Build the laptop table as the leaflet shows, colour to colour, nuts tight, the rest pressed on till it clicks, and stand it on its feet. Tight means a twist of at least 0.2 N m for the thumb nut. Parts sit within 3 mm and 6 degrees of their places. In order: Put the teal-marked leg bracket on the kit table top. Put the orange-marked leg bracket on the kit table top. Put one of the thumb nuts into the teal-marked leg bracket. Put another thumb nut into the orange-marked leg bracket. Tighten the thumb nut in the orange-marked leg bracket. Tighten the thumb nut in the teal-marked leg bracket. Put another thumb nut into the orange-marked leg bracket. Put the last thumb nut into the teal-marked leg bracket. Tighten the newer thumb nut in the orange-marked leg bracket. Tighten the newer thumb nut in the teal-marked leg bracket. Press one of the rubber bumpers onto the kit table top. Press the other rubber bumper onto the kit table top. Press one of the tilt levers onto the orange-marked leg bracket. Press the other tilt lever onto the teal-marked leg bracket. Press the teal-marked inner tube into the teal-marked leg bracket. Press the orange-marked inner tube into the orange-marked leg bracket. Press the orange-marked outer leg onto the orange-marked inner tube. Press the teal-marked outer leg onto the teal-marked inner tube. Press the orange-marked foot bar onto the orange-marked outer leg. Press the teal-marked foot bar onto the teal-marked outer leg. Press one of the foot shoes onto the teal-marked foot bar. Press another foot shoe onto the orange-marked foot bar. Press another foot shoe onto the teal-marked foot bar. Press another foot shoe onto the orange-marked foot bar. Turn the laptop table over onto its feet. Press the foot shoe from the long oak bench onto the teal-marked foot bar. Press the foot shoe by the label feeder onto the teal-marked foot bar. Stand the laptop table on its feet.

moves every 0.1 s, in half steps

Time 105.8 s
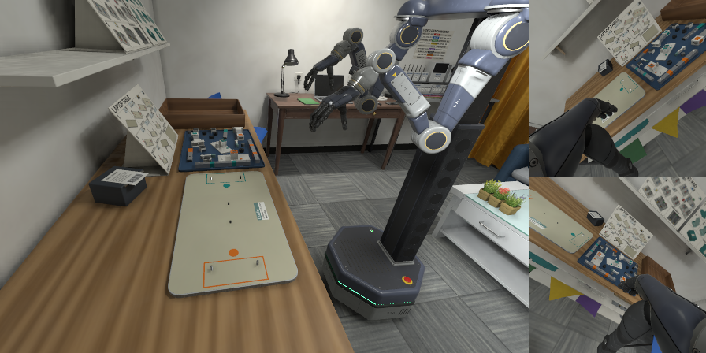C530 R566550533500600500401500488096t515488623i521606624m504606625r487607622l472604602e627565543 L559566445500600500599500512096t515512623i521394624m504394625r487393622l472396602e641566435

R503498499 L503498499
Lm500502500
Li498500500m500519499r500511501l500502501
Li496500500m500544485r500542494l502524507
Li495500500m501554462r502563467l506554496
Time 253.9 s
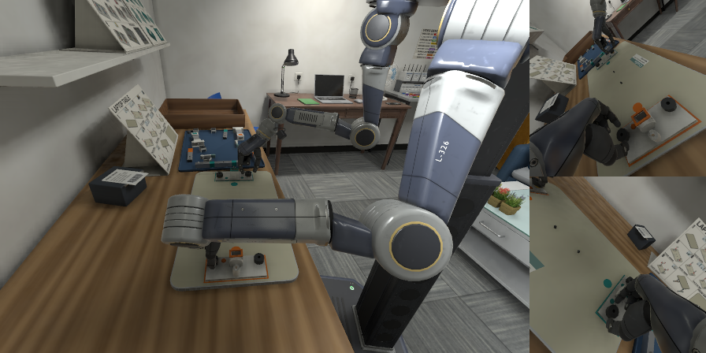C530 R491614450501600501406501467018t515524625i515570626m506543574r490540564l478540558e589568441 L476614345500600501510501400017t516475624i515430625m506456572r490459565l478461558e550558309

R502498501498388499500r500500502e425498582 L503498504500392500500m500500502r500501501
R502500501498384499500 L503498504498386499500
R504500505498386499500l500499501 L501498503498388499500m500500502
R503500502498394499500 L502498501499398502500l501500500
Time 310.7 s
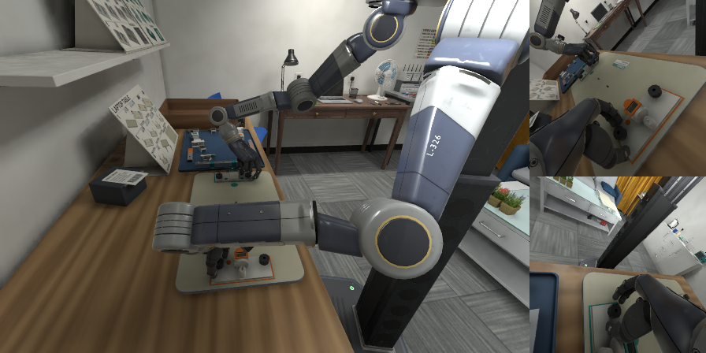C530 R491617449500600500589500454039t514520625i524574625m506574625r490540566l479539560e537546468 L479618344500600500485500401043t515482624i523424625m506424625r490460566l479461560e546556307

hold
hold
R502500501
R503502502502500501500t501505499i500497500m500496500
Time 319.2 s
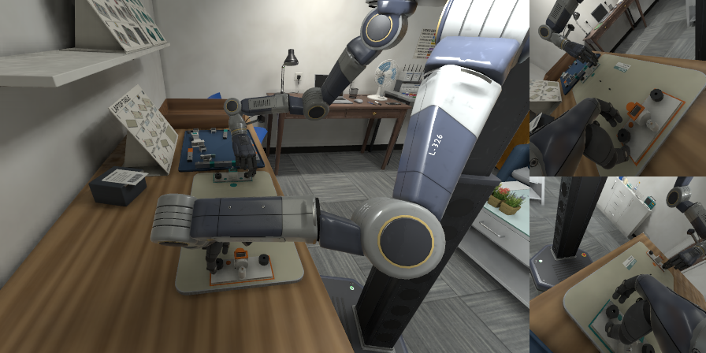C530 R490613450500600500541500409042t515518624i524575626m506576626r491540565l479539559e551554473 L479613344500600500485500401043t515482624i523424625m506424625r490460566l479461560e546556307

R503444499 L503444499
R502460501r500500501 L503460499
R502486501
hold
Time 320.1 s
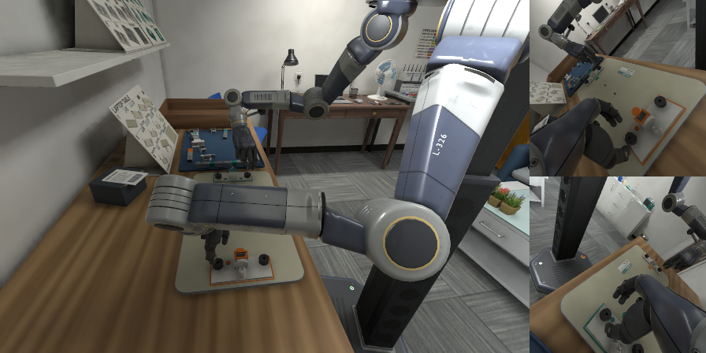C530 R490606450500600500541500409045t515515625i523580627m506569623r490540566l479539560e551554474 L479607344500600500485500401043t515482624i523424625m506424625r490460566l479461560e546555305

Rt500475498i493522498m500473459
Rt500480497i494517496m501486463
Rm501495481
Rm500498493
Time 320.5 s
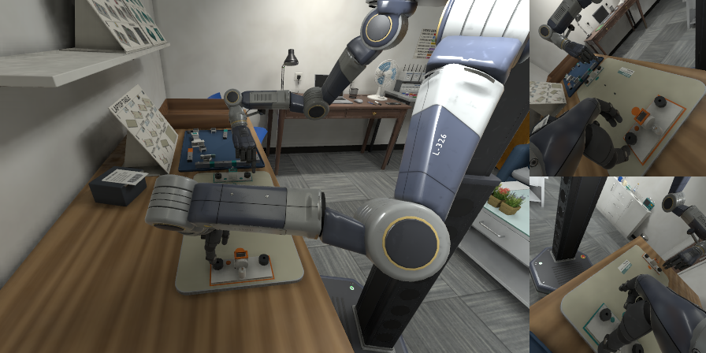C530 R490606450500600500541500409069t515489623i516602625m506544578r490540566l479539560e551554474 L479607344500600500485500401043t515482624i523424625m506424625r490460566l479461560e546555305

Rm500500496
hold
hold
R503496504500504500500t500503501i499500500
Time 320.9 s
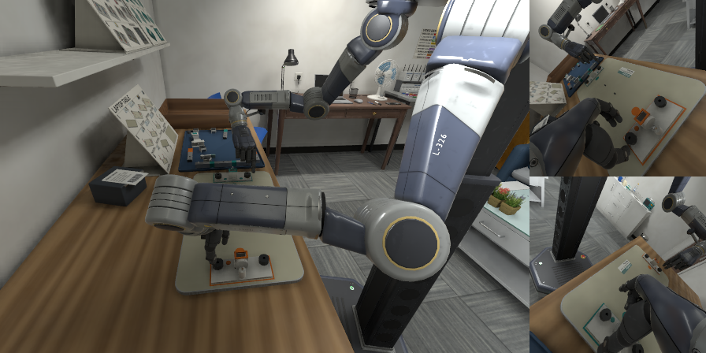C530 R490606450500600500541500409070t515488623i515601625m506544575r490540566l479539560e551554474 L479607344500600500485500401043t515482624i523424625m506424625r490460566l479461560e546555305

R498484524500526500500t500514501i499492500
R495474545500548500500t501516501i500489500
R497470555500558500500t500513500i500490499
R496472557500560500500t500512500i500490500
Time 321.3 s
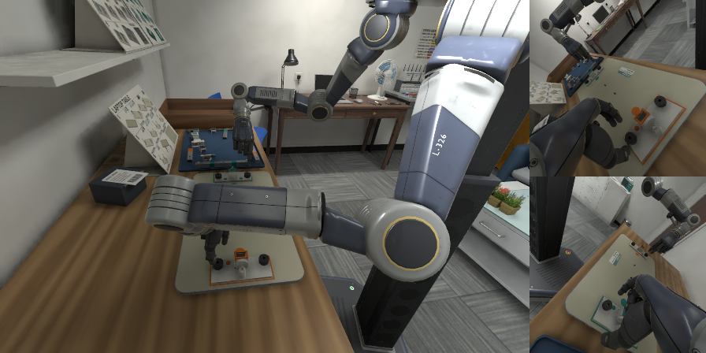C530 R489602458500600500511500401048t515503624i515590625m506544575r490540566l479539560e557556475 L479607344500600500485500401043t515482624i523424625m506424625r490460566l479461560e546555305

R495474559500560500500t500513500i500487500
R495478559500560500500t500513500i500487500
R492480560502560501500t500511500i500488500
R494484561502560501500t500509500i500490500
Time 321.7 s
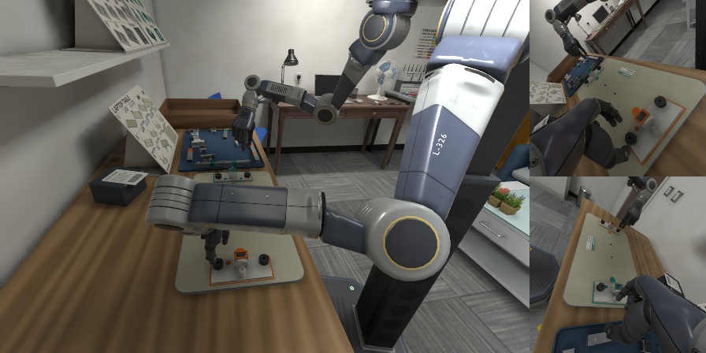C530 R487597472500600500465500407026t515518624i515575625m506543574r490540566l479539560e564559474 L479607344500600500485500401043t515482624i523424625m506424625r490460566l479461560e546555305

R494486561500560500500t500508500i500495500e523508499
R494488561500558500500t500502500i500496500
R494492561502558501500t500502500
R494496561502560501500t501504499i501493499m500500499
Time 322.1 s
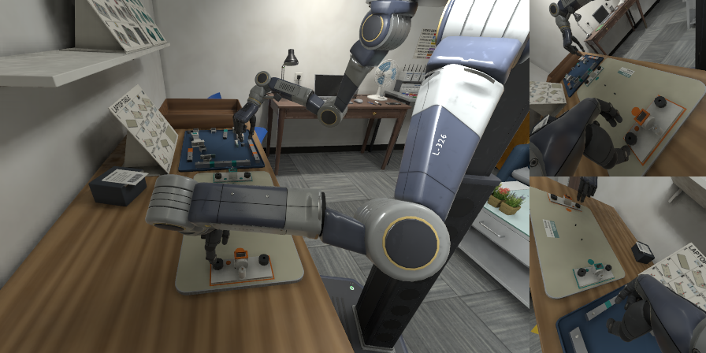C530 R486594486500600500426500432017t515524624i515569626m506543574r490540566l479539560e569561473 L479607344500600500485500401043t515482624i523424625m506424625r490460566l479461560e546555305

R494498561502560501500t500502500i500499500m501500500
R494500561500560500500t500506499i500493499m500500499r500500499l500500499
R496504562500560500500t499499500i499502500m500500501r500500501l501500500
R496506562502560501500t500498500r500500501l501500500
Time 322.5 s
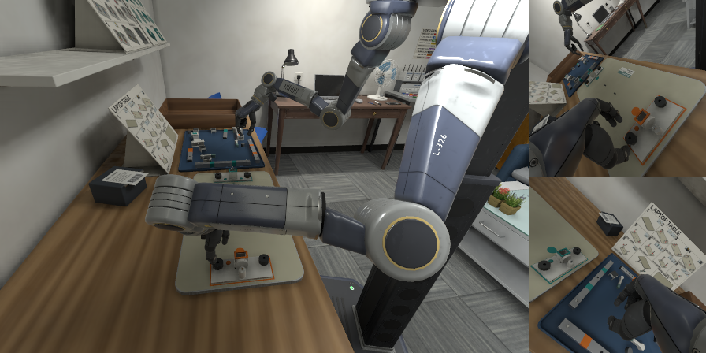C530 R484595500501600499404500473010t515529624i515564625m506543574r490540565l479539559e571562470 L479607344500600500485500401043t515482624i523424625m506424625r490460566l479461560e546555305

R494508561502560501500t500497501
R493512558502558501500
R495514559503558499500
R494516556501560498500
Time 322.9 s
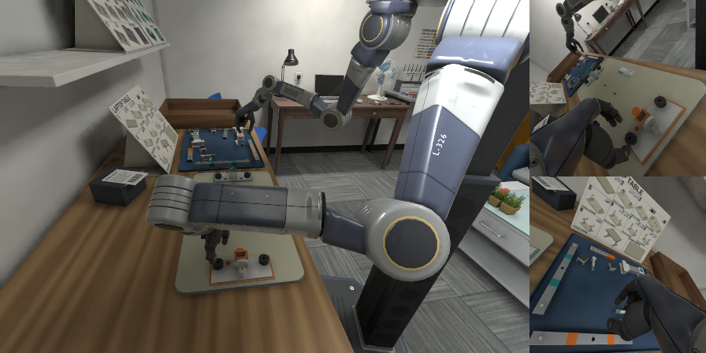C530 R482598513500600499402500519014t515526625i515567625m506543575r490540566l479539559e570563469 L479607344500600500485500401043t515482624i523424625m506424625r490460566l479461560e546555305

R494520556502560501500
R495522554502558501500
R494524552502556501500
R494528544503552499500e480490512
